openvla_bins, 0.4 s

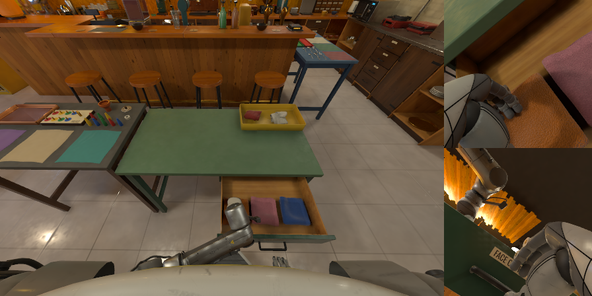R 234 502 646, 0 -51 86, 0 -86 -51, 30, tips 15 28 134, 25 74 135, 6 74 135, -11 75 131. L 72 341 764, 0 78 63, -1 63 -78, 69, tips 12 -9 134, 25 -94 136, 7 -94 136, -12 -95 132. Base. Head 0 50. Camera 1515, 0 -64 -77

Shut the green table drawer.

128 128 128 128 128 128 73 128 128 128 128 128 128 128 128 128 128 128 128 128 128 128 128 128 128 247 127 138 128 128 118 128 128 118 128 129 118 128 128 128 128 128 128
